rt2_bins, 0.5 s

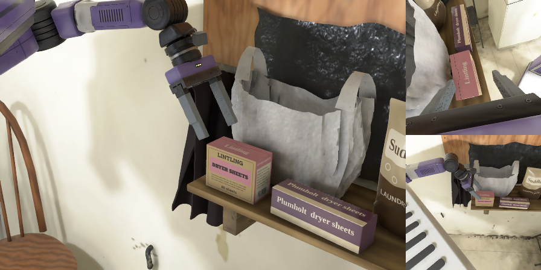R 364 -592 149, -36 -40 -84, -69 72 -5, 82. Camera -670 -472 570, 92 -8 -39, -8 -100 2

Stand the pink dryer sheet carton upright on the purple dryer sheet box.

0 135 114 114 125 135 137 65
